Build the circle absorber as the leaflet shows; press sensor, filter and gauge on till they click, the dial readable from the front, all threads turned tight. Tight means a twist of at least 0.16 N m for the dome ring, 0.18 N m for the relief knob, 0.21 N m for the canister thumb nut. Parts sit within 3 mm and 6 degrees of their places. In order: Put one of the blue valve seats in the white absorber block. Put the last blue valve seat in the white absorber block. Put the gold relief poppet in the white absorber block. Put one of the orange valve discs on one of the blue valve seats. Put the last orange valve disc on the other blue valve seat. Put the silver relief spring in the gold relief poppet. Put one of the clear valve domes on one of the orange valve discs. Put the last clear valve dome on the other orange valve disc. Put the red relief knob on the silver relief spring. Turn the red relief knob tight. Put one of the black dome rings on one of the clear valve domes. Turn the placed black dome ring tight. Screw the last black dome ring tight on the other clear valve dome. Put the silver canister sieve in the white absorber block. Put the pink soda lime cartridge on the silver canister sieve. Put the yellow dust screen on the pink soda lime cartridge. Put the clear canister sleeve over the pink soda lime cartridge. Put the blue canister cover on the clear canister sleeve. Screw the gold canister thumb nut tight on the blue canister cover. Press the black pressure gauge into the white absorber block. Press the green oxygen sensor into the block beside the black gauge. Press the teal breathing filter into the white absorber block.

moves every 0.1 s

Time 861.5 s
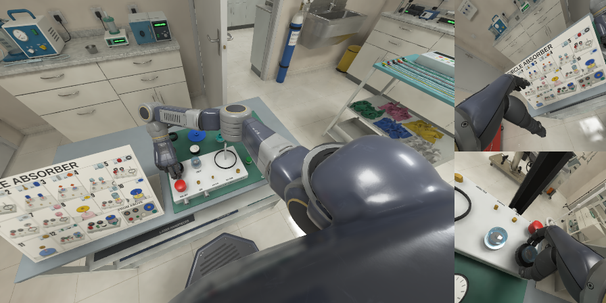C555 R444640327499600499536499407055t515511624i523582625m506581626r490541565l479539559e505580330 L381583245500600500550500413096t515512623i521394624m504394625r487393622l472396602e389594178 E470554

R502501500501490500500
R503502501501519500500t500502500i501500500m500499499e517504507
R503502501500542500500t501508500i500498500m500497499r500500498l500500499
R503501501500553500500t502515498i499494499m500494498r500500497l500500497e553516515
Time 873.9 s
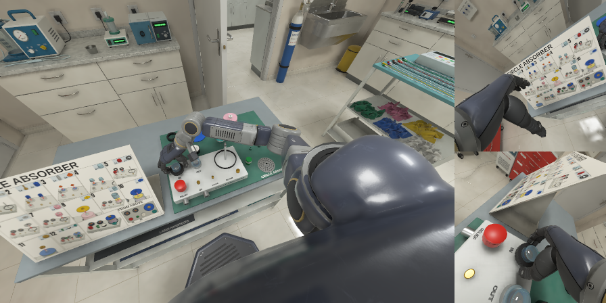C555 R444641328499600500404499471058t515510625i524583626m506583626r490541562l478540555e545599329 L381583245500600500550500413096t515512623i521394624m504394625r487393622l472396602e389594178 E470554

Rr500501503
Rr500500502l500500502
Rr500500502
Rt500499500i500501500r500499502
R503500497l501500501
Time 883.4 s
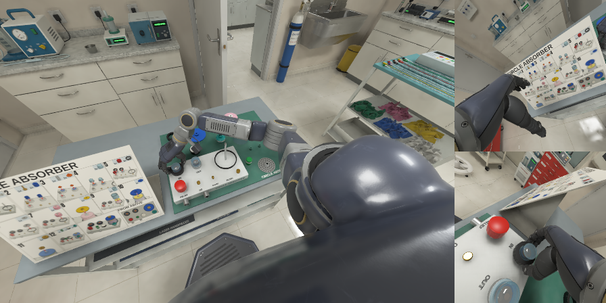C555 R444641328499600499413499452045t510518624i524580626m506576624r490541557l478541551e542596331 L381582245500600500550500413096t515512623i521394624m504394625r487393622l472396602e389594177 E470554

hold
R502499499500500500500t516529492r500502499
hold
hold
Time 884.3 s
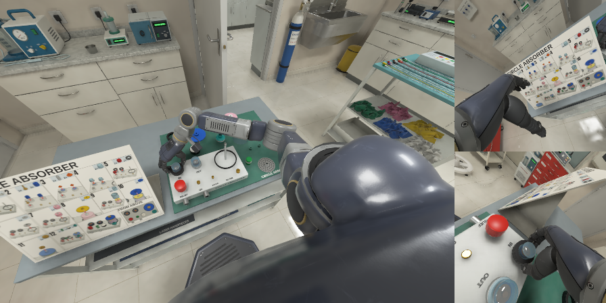C555 R444641330499600499413499451043t514520624i523581625m505575624r490543556l478542551e541596331 L381582245500600500550500413096t515512623i521394624m504394625r487393622l472396602e389594178 E470554

hold
Rt512525493i498481497m500494499
Rt506511498i499491499m500498499
Rt500499500i500501500m500501500
Rt500498500i500502500m500502500
Rt501498500i500503500m500503500
Rt501497500i500504500m500504500
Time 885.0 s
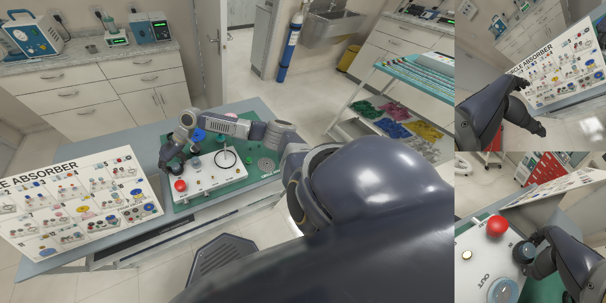C555 R444641330499600499413499452049t512517624i524584625m505577624r490543556l478542551e541596331 L381582245500600500550500413096t515512623i521394624m504394625r487393622l472396602e389594178 E470554

Rt502492500i500505500m501507500r500499502l500499501
Rt502491500i500502500m501505501r500500504l500500503
Rt502495500i500498500r500499504l500499503
Rt501499501i500496500r500497504l501497504
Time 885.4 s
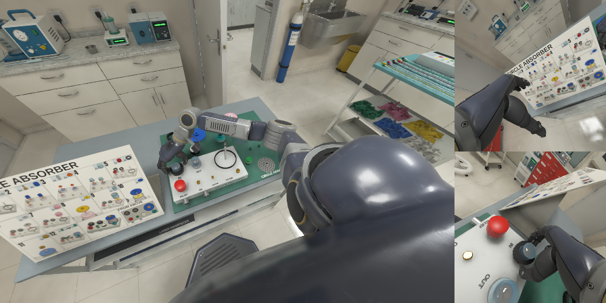C555 R444641329499600499413499452062t515509624i524587625m506584625r490542560l478541554e541596332 L381582245500600500550500413096t515512623i521394624m504394625r487393622l472396602e389594178 E470554

Rr500497504l501498505
Rt500501500r500498504
Rt500501500r500500502
Rr500500502l500500501
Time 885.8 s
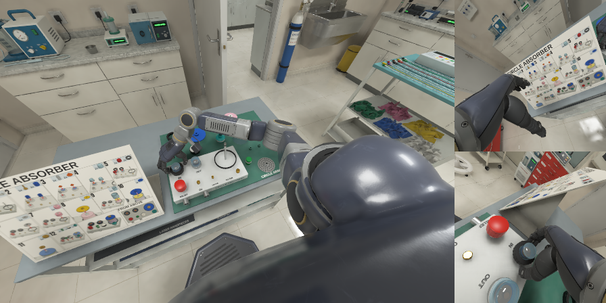C555 R444641329499600499413499452059t515510624i524584625m506584625r490539564l479539559e541596332 L381582245500600500550500413096t515512623i521394624m504394625r487393622l472396602e389594178 E470554

Rl500500501
Rr500501502
R500499500499500500500
hold
hold
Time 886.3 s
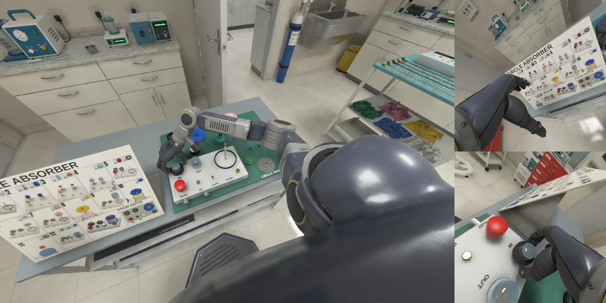C555 R443641329499600498413498451059t515510624i524584625m506584625r490540566l478539560e541596332 L381582245500600500550500413096t515512623i521394624m504394625r487393622l472396602e389594178 E470554

R502500496t500498500i500502500m501502500
R503498493t500497500i500503500m501504500
R502492495t500497500m500503500
R501487500500501500500t500496500i500503500m500503500
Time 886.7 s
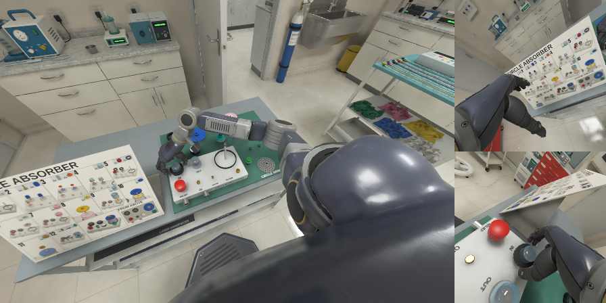C555 R444639328499600498412498452065t515507625i524587625m506587625r490540566l478539560e541596332 L381582245500600500550500413096t515512623i521394624m504394625r487393622l472396602e388594178 E470554

R498484508500504500500m500502500
R495486516500509500500
R491494527500515500500
R487502538501521500500e493493504
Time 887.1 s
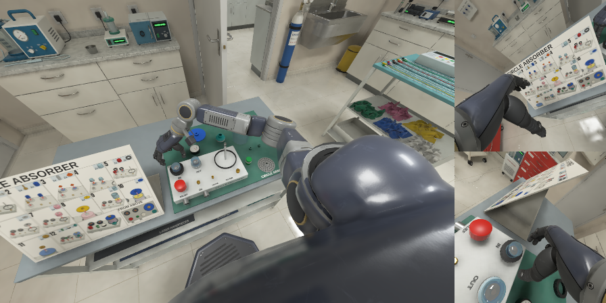C555 R440635337499600498405499468069t515505625i524588625m506588625r490540566l478539560e540593333 L381582245500600500550500413096t515512623i521394624m504394625r487393622l472396602e388594178 E470554

R484507547501526499500e489492504
R482508553501530499500e484492503
R481508556501531500500e479492502
R481508556501531500500e475490502
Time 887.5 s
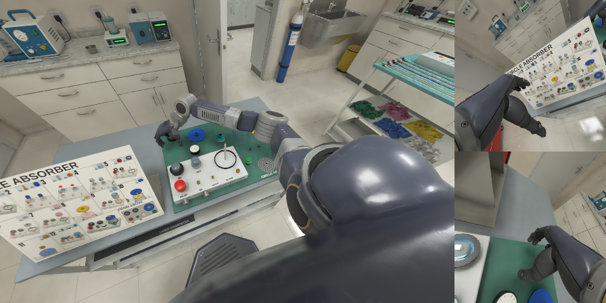C555 R433639358500600499400500506069t515505625i524588625m506589625r490540566l478539560e533589335 L381582245500600500550500413096t515512623i521394624m504394625r487393622l472396602e389594178 E470554

R482508553501529500500
R484508547502526500500
R488510537502521500500
R492514525501515500500
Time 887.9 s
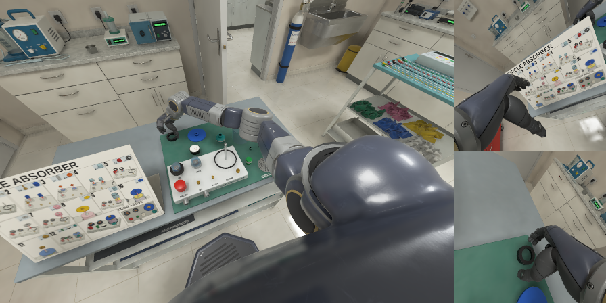C555 R426644379501600499411501545069t515505625i524588625m506589625r490540566l478539560e520586334 L381582245500600500550500413096t515512623i521394624m504394625r487393622l472396602e389594178 E470554

R496516514501508501500
R500515505501503501500
R501509501501501500500
hold
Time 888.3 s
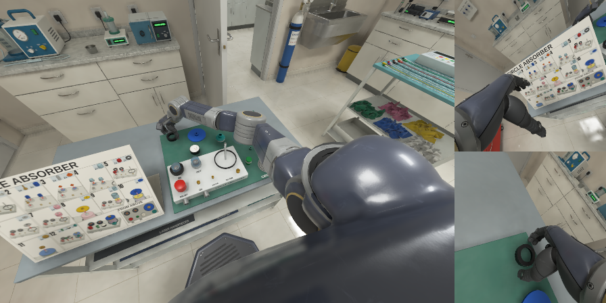C555 R425649382501600500413501550069t515505625i524588625m506589625r490540566l478539560e516587332 L381582245500600500550500413096t515512623i521394624m504394625r487393622l472396602e389594178 E470554

R501499499
hold
hold
R500502502
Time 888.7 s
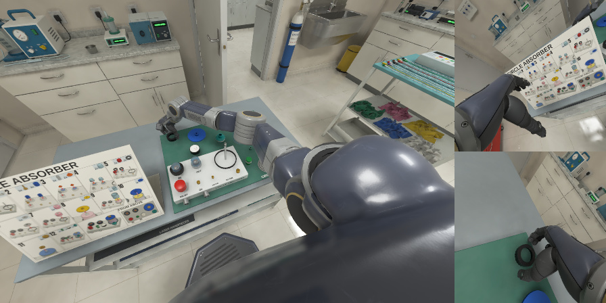C555 R425649382501600500413500550069t515505625i524588625m506589625r490540566l478539560e516587332 L381582245500600500550500413096t515512623i521394624m504394625r487393622l472396602e389594178 E470554

R499505505500500501500
R499508504t500505500i500498500m500497500r500500499
R501509501t500503500i500497500
R501506500t500504500i500495500m500495500
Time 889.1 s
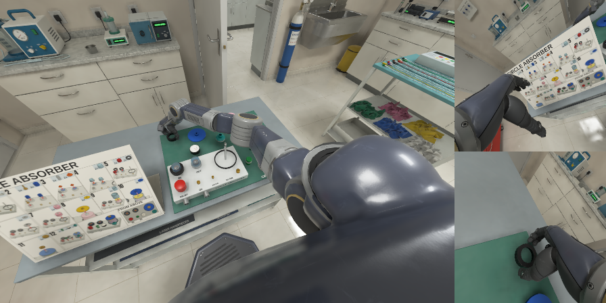C555 R424653384500600500413500550063t515508625i524586625m506586625r490540566l478539560e513588331 L381582245500600500550500413096t515512623i521394624m504394625r487393622l472396602e389594178 E470554

R501503499t500504500i500495500m500495500
R501501499i500495500m500495500
Rt500504500i500495500m500495500
Rt500504500i500495500m500495500
Rt500504500i500495500m500495500
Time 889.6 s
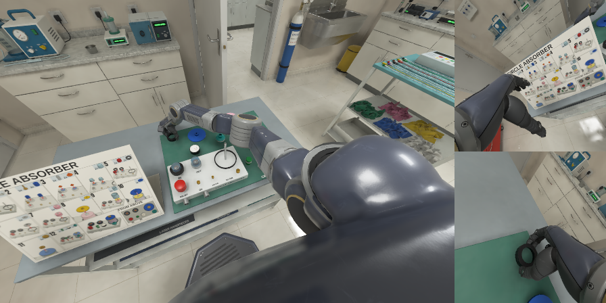C555 R424653384500600500413500550053t515512625i524579626m506579625r490540566l478539560e512589330 L381582245500600500550500413096t515512623i521394624m504394625r487393622l472396602e389594178 E470554

Rt500501500i500499500m500499500
Rt500507499i500498499m500498499r500500499l501500499
R502498499t500512499i499496500m500496499r500500497l501500497
R502496499t501514499i499494500m500495499
R502491500t501514499i499492500m500493499r500500497l501500497
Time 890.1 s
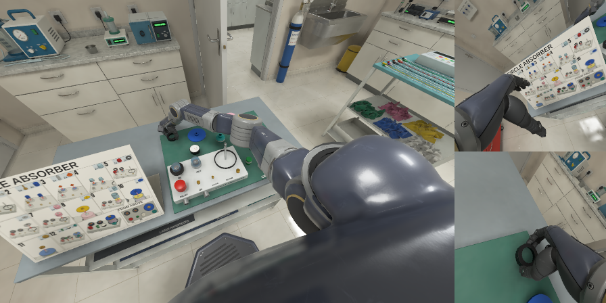C555 R424653384500600500413500550050t515514624i524579626m506579625r490540563l479539557e513589331 L381582245500600500550500413096t515512623i521394624m504394625r487393622l472396602e389594178 E470554

R502485498i499492499m500492499r500500497
R507478492500498500500l500500498e515491509
R514473484500496500500r500500497l500500498
R525475471500493500500
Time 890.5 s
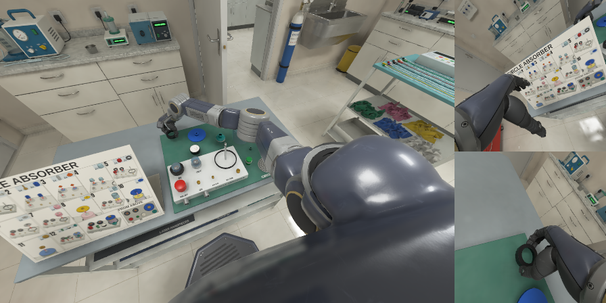C555 R426646382500600500412500548050t515513625i524578626m506578625r490540561l479539555e521586334 L381582245501600500550500413096t515512623i521394624m504394625r487393622l472396602e389594178 E470554

R533480461500489500500r500501497l500501498
R538483456499487500500e550506502
R538482454499487500500e548503499
R538482454499487500500t500514498i500493499r499501499l500501499e544503495
